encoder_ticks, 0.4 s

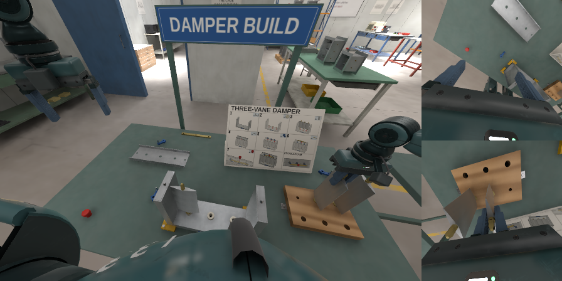R joints 88 68 -95 104 88 -84 -143, 438 -347 166, 0 0 -100, 1 100 0, 14. L joints 149 76 -124 106 109 -109 54, 362 407 384, 0 0 -100, 43 -90 0, 110. Torso joints 480. Base. Head 11 42. Camera 112 16 574, 73 14 -67, 19 -98 0
3054,2817,962,3232,3045,1098,421,14,3739,2915,642,3250,3288,803,2663,110,480,0,0,2048,2171,2526

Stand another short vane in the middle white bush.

3064,2819,970,3235,3053,1083,422,0,3739,2916,642,3250,3288,803,2662,110,480,0,0,2048,2171,2525
